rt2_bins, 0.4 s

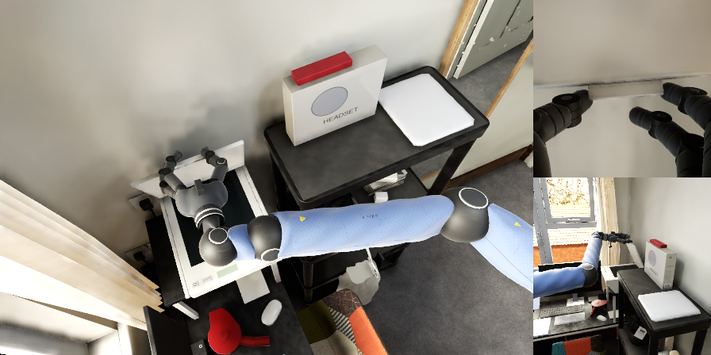R 982 450 409, 99 1 -15, 1 99 14, 57, tips 0 -44 176, 15 51 178, -15 19 175. Camera 436 393 1080, 52 -12 -84, -38 -92 -10

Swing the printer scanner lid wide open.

0 153 129 137 127 119 127 185 128 129 128 128 127 128 128 127 128
